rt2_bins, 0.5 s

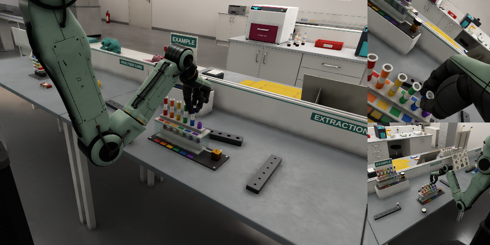R 558 50 186, 5 4 -100, 98 19 6, 4, tips 20 44 148, 31 67 150, 8 66 149, -14 52 67. Base. Camera -93 -591 587, 61 65 -45, 75 -66 5

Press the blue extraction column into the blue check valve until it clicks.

0 128 128 119 127 128 128 255 129 128 128 128 128 128 128 128 128 128 128 128 128 128 128
